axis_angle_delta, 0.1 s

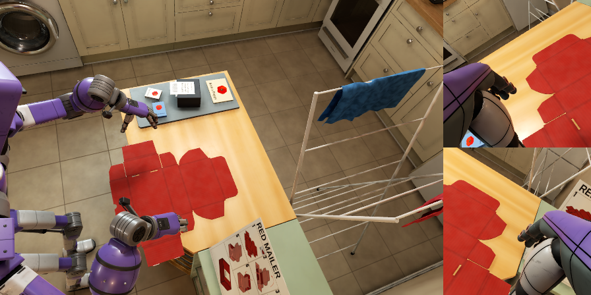R 501 -211 1018, -9 10 -99, 100 0 -9, 96, tips 15 -12 123, 21 106 124, 4 106 126, -13 107 122. L 502 182 1018, -9 -11 -99, -100 1 9, 96, tips 15 12 123, 21 -106 124, 4 -106 125, -13 -107 122. Base. Camera 486 -489 1986, 26 45 -86, 94 -33 11

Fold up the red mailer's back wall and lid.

right position: 0.0 0.1 -0.1; thumb: 0.0 0.0 0.0; index: 0.0 0.0 0.0; middle: 0.0 0.0 0.0; ring: 0.0 0.0 0.0
left position: 0.1 0.0 -0.1; rotation: 0.23 -0.65 0.73 0.4; thumb: 0.0 0.0 0.0; index: 0.0 0.0 0.0; middle: 0.0 0.0 0.1
